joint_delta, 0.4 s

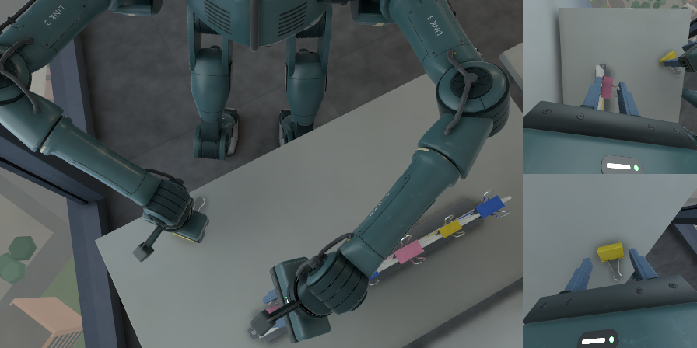R joints 109 27 -127 100 -82 60 86, 477 -136 59, 9 -3 -100, -34 -94 0, 67. L joints 112 17 -116 63 -54 61 -35, 621 53 219, 22 -34 -91, -94 -32 -10, 29. Torso joints 333. Base. Camera 587 25 1003, -24 0 -97, -4 100 1

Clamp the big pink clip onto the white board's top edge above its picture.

R500499500499501500500500 L500487472488483465605491 B500500500
